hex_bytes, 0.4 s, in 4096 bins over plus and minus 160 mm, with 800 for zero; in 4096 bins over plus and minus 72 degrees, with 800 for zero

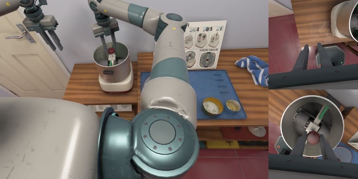R -170 547 642, 1 100 -2, 92 0 40, 41. L -448 482 603, 1 100 0, 100 -1 0, 29. Base. Camera 767, -5 83 55, 100 6 0

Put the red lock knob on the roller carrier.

8337DF870800800800FE17FF80A7FD800800800C69800800800
